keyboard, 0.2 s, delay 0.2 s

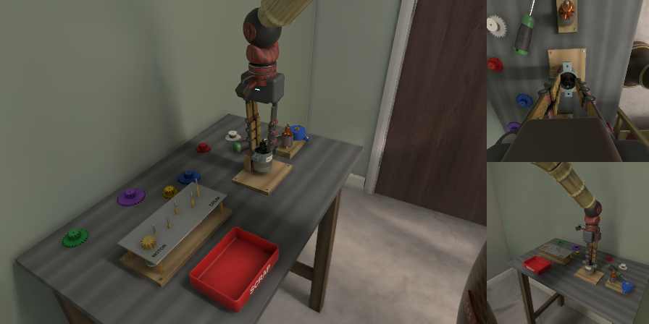R 35 442 767, 0 100 0, 85 0 -53, 33. Camera 550, -2 55 84, 100 3 0

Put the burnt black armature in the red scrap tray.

> x32
